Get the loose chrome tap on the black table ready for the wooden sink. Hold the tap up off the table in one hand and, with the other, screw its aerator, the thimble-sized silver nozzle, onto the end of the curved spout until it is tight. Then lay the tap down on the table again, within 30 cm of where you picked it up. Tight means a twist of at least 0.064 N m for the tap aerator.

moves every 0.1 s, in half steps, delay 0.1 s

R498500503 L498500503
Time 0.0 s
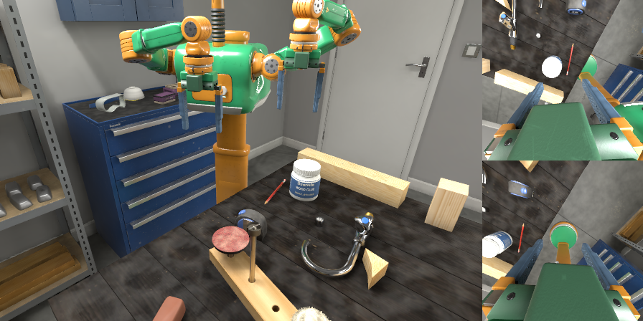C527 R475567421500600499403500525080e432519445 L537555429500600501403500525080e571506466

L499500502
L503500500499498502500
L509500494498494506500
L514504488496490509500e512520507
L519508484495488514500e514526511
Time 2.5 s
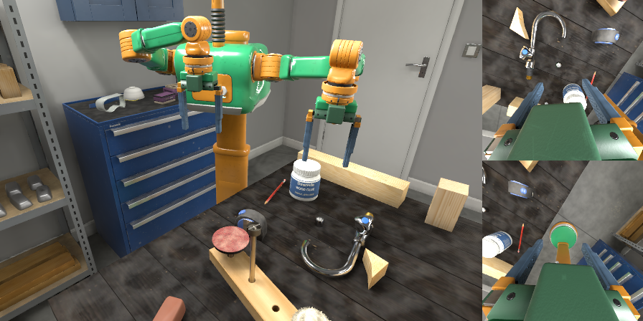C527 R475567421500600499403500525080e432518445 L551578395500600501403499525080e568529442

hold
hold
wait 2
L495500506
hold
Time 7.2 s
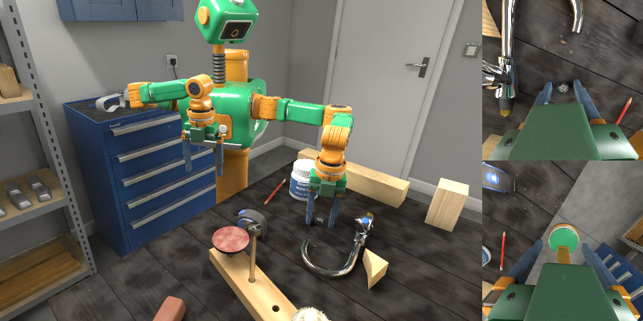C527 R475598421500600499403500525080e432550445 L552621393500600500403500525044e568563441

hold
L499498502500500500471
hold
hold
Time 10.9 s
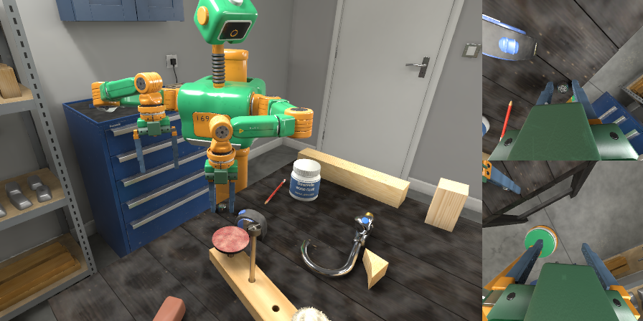C527 R443598424504599486404500473080e400553458 L489621406500600500400500499038e537560422

L504472508
L506450515
L510432520e504462508
L517420518498504499500
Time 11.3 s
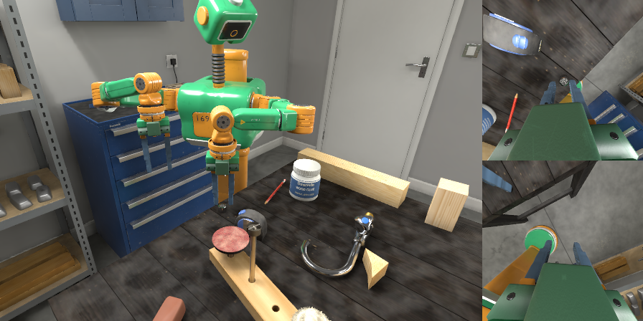C527 R443598424504599487404500473044e400554458 L490613407500600500400500499028e538558422

L529422512497506500500
L546440495494510501500
L564458478492514501500
L581474466487518500500
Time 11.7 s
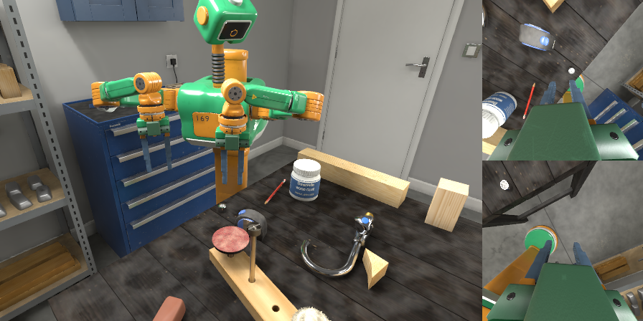C527 R443598424504599486404500473044e400554458 L497599407499600496400499504028e543551426

R503500502 L588482459484520501500
R514502498 L594486455484522501500
R528504493 L592488454484522501500
R552508487 L593488453484522501500
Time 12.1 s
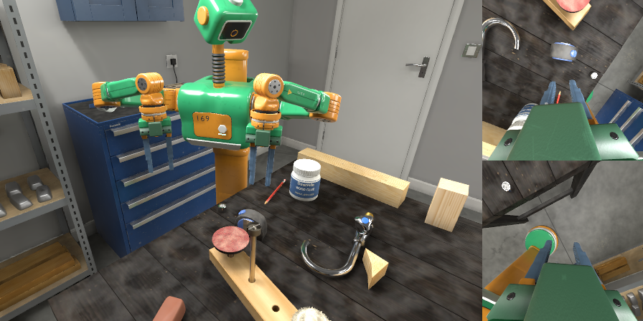C527 R446599423504599487404500473044e402553457 L518595397495599486402498521028e559554434

R576512479 L593486453483522500500
R593514473 L593486453483522500500
R602516471 L590488453483522500500
R607518471 L590486453483522500500
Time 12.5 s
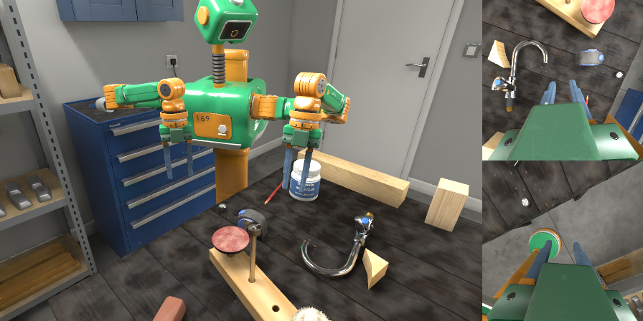C527 R464602417503599487404499473044e418553448 L537592386490597476407499537028e566557440

R604518471 L590484453482520501500e512498517
R590520473 L589486455482520501500
R574524475 L586488455483520500500
R549524482 L574504458486518499500
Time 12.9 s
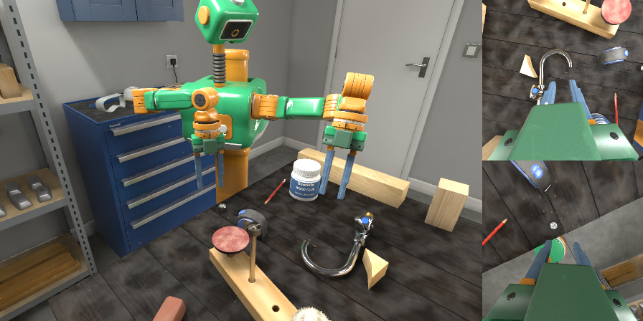C527 R484606411503599488404499473044e438554444 L556589376483593468414502550028e567556441

R527520488 L559524462486514499500
R512510494 L541546468
L526556475495502496500
L512550484
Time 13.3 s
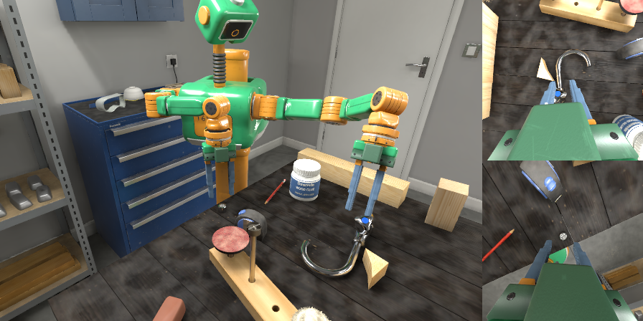C527 R488609409504599487404500473044e443556444 L565597369480591465418504556028e565558438

L506536492497500498500
L503518500
hold
L498500503
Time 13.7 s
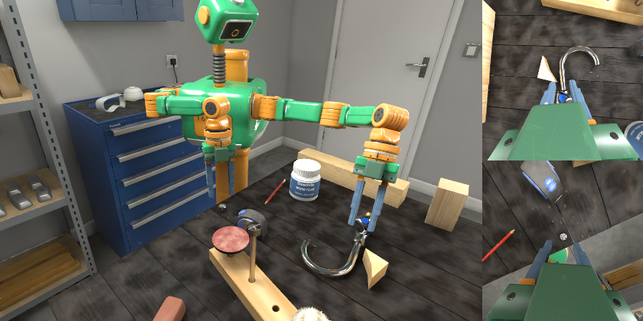C527 R488609409504599487404500473044e442556444 L566602368481591464418505557028e565560438

hold
L498500503
hold
R496500505
R495500506
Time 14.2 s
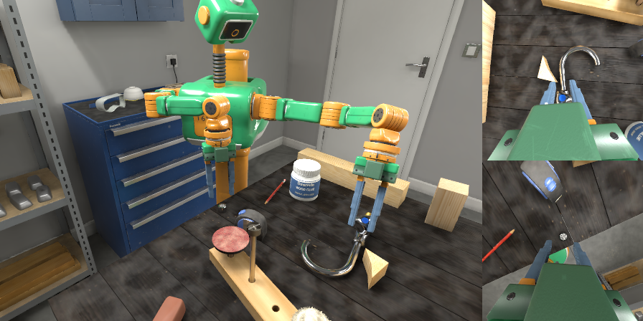C527 R487609409504599487404500473044e442556444 L566603368481591463418506556028e565560438

hold
hold
hold
R501508498 L493504500502500497496
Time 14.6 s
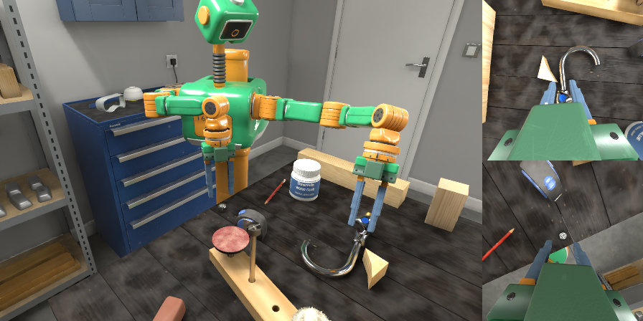C527 R487609409504599487404500473044e442556444 L566603368481591463418506556028e565560438

R502516494 L488510496504498491500
R502526487498500499500 L483520490506496485500
R502534484 L479528484507496480500
R502536487 L479538482506498482500
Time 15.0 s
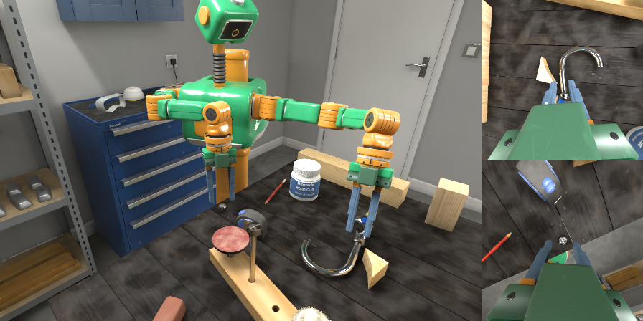C527 R488614406504599487404500473044e444559444 L563607365491594467417511555024e562560435

R502530491 L486542482505498486500
R501520498 L492540487
R499510502 L496536489
L498532493498500499500
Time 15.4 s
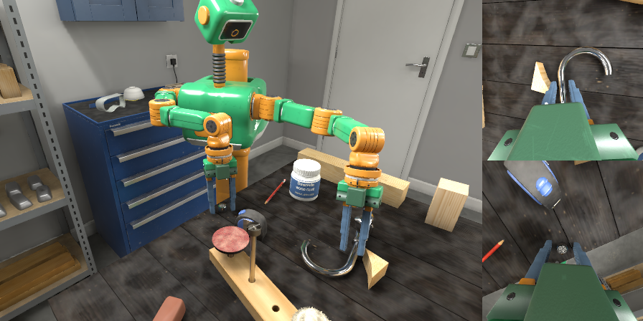C527 R488619405504599487404500473044e445561444 L562616361497595470418515555024e557563431

L498524496
R498502503 L497516498
L497508500
L496504502
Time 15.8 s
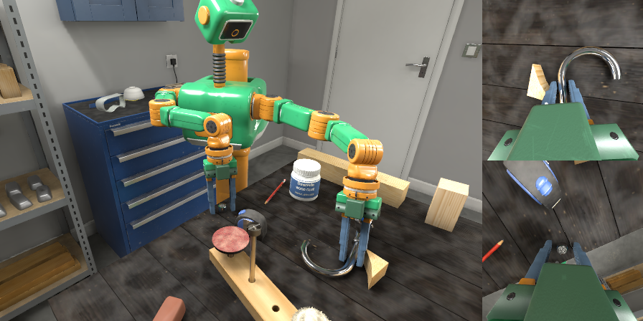C527 R488619405504599486404500473043e445561444 L562620360497595469418515555024e555565429

hold
R498502503500500500500
hold
R498500503500500500460 L498500503500500500476
R498500503500500500460
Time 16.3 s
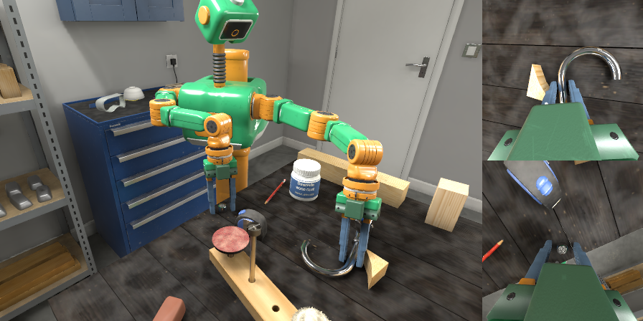C527 R488619405504599486404500473031e445562444 L562620360497595469418515555020e555565429

R499500504500500500469
hold
hold
hold
R498494503 L496498505
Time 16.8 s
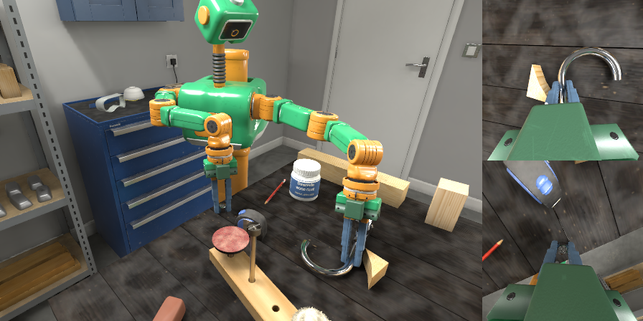C527 R488619405503599486404500473020e445561444 L561620360497595469418515555015e555565429

R495488506 L496492505
R490476513 L495482506
R485464516500502497500 L493468512
R476454519499504494500 L488454519
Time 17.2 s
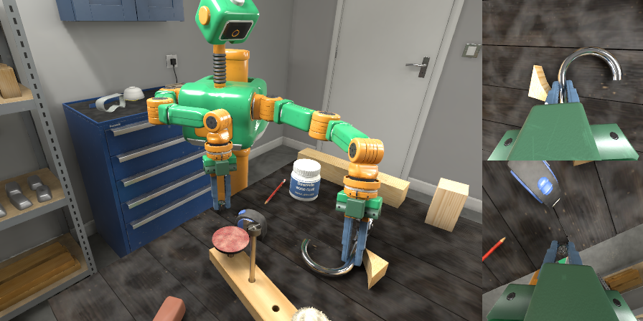C527 R487614406504599486404500473020e442559443 L561617360497595469418515555015e556564430

R467450520498506493500 L488442523
R461452518496508492500 L486440522
R460458517497510490500 L487448520
R466468512499508492500 L489460514
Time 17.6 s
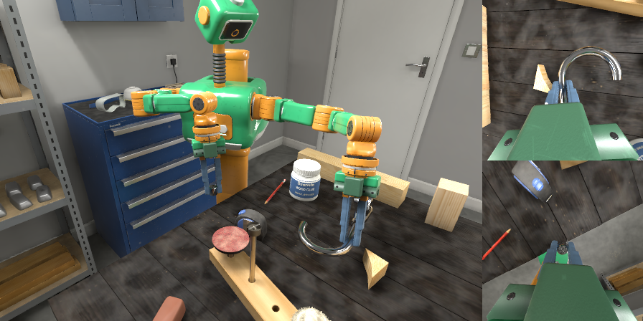C527 R480604409510598482403506478020e430554444 L559605363497595469418515555015e558560432

R477480508499506494500 L493474512
R489490504 L496486509e494488495
Le494490498
hold
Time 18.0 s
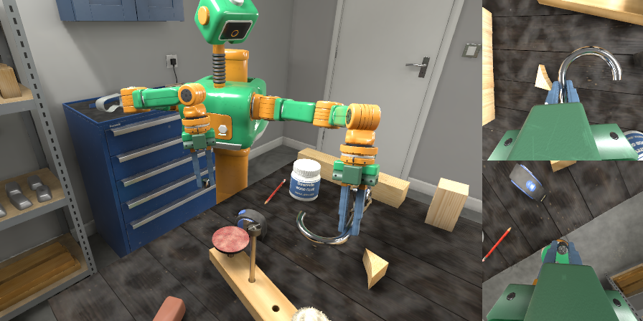C527 R477601410511598482402508481020e427553445 L558602364497595468418515555015e559558433

hold
R494496501500504497500 L492488511504498498500
R490492497498508493500 L486478519506494499500
R483484490495512486500 L474460528505490504500
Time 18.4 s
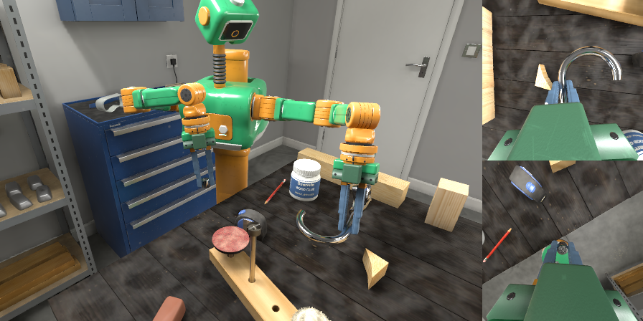C527 R477601409513597481402510484020e425553445 L557600365497595470417515553015e558556433

R478478483493518482500 L465448536505486506500
R473472480494522478500 L454440541507484508500
R472468477492524477500 L446442539510480510500
R469468474492526477500 L435458533512476511500
